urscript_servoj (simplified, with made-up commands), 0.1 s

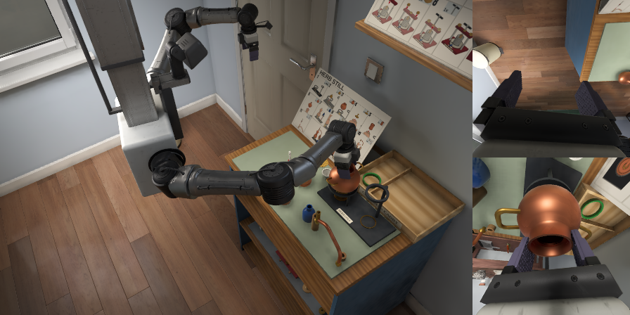R joints 109 39 -111 73 -88 83 -101, 661 -335 1040, 17 -19 -97, 72 69 -1, 64. L joints 132 49 -116 91 117 -98 38, 516 326 1190, 0 0 -100, 0 -100 0, 94. Torso joints 279. Base. Camera 78 -1116 2115, 15 67 -73, 95 -30 -8
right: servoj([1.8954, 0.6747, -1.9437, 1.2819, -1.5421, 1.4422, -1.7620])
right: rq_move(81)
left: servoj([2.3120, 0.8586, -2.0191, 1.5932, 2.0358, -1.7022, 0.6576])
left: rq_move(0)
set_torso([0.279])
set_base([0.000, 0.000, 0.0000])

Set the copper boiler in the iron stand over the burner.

right: servoj([1.8904, 0.6752, -1.9441, 1.2836, -1.5448, 1.4380, -1.7588])
right: rq_move(107)
set_base([0.000, 0.000, -0.0001])
